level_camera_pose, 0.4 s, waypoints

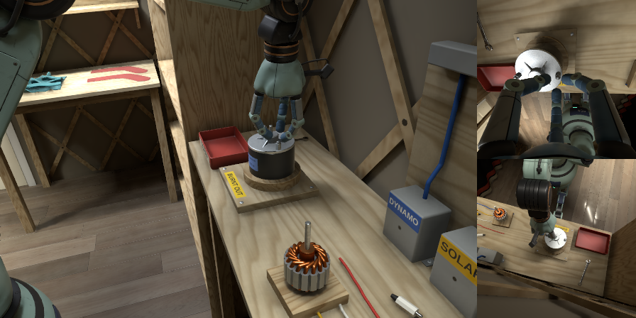R 60 294 642, -3 99 11, -33 9 -94, 21, tips 0 -19 146, 16 9 147, -16 9 147. Base. Camera 442, -3 48 88, 100 6 0
R515573410497599511467509406021t500500500i500500500m500500500 B500500500

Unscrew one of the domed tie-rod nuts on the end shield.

R515580410497599511468510406021
